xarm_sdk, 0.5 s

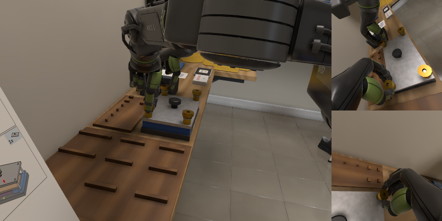R 483 -152 71, -1 0 -100, 87 -49 -1, 15, tips 11 30 124, 23 63 125, 5 57 123, -10 43 56, -22 41 51. L 483 36 74, -1 0 -100, -18 98 0, 18, tips 14 -29 124, 24 -61 125, 7 -64 125, -10 -43 56, -22 -42 51. Base. Camera 330 717 327, 15 -92 -35, -98 -20 10
right.set_servo_cartesian([482.7, -151.9, 71.4, -179.6, 0.2, 60.7])
right.set_gripper_position(132)
right.move_thumb(11.2, 30.1, 123.5)
right.move_index(23.3, 62.9, 125.0)
right.move_middle(5.1, 57.1, 123.4)
right.move_ring(-10.0, 43.2, 56.1)
right.move_little(-21.5, 41.3, 51.0)
left.set_servo_cartesian([483.5, 36.5, 73.6, 180.0, -0.3, -169.8])
left.set_gripper_position(159)
left.move_thumb(14.1, -29.5, 124.1)
left.move_index(23.9, -61.3, 125.0)
left.move_middle(6.7, -63.5, 125.1)
left.move_ring(-10.3, -42.8, 56.1)
left.move_little(-21.9, -41.9, 51.0)
base.move(0.0, 0.0, 0.0)

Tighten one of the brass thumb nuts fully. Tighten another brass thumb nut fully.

right.set_servo_cartesian([483.9, -150.7, 71.1, -179.5, 0.2, 60.3])
right.set_gripper_position(0)
right.move_thumb(29.4, 60.0, 111.0)
right.move_index(20.2, 42.1, 116.7)
right.move_middle(5.1, 54.1, 122.4)
right.move_ring(-10.1, 43.5, 55.9)
right.move_little(-21.4, 41.4, 51.7)
left.set_servo_cartesian([485.0, 36.7, 73.3, 180.1, -0.3, -169.9])
left.set_gripper_position(26)
left.move_thumb(14.0, -59.8, 112.2)
left.move_index(21.4, -47.5, 119.8)
left.move_middle(5.9, -50.1, 119.5)
left.move_ring(-10.7, -42.4, 55.6)
left.move_little(-21.5, -41.9, 50.9)
base.move(0.1, 0.0, 0.0)
